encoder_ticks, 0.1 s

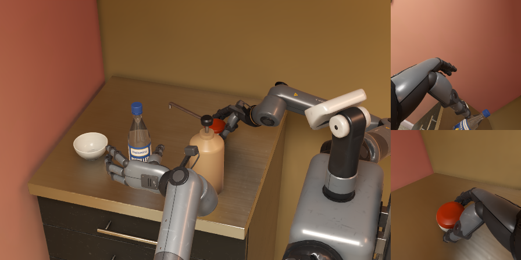R joints -39 61 40 117 -130 50 -94, 466 -505 42, 63 27 -73, 39 -92 -1, 83, tips 17 -2 124, 28 96 125, 6 99 125, -13 40 67. L joints 59 65 -26 135 -144 66 -38, 517 3 323, 51 -85 -16, -86 -51 -5, 96, tips 17 13 122, 29 -106 124, 6 -107 125, -18 -107 121. Torso joints 656. Camera 9 1077 1244, 26 -77 -59, -95 -31 -1
1600,2742,2505,3384,564,2612,984,83,17,-2,124,28,96,125,6,99,125,-13,40,67,2714,2792,1752,3586,409,2801,1613,96,17,13,122,29,-106,124,6,-107,125,-18,-107,121,656

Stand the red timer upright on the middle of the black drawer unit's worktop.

1620,2745,2474,3376,539,2606,1000,76,17,1,124,28,94,125,6,96,125,-13,40,67,2714,2792,1752,3586,408,2801,1613,96,17,13,122,29,-106,124,6,-107,125,-18,-107,121,656
